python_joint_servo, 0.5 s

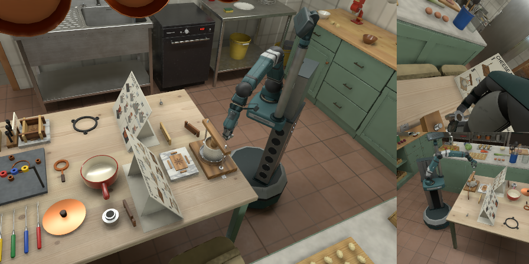R joints -89 28 75 41 0, 54 659 270, 0 0 -100, 1 100 0, 8, tips 16 31 124, 15 62 125, 7 45 62. Torso joints 551. Base. Camera -290 1610 1201, 35 -65 -68, -84 -54 8
arm.servo_j([-1.557, 0.483, 1.303, 0.709, -0.005])
arm.gripper.move(0.008)
arm.move_thumb(0.016, 0.031, 0.124)
arm.move_index(0.015, 0.062, 0.125)
arm.move_middle(0.007, 0.045, 0.062)
torso.move(0.551)
base.move(0.000, 0.000, 0.000)

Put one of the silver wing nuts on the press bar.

arm.servo_j([-1.556, 0.507, 1.370, 0.617, -0.006])
arm.gripper.move(0.000)
arm.move_thumb(0.016, 0.040, 0.122)
arm.move_index(0.016, 0.054, 0.123)
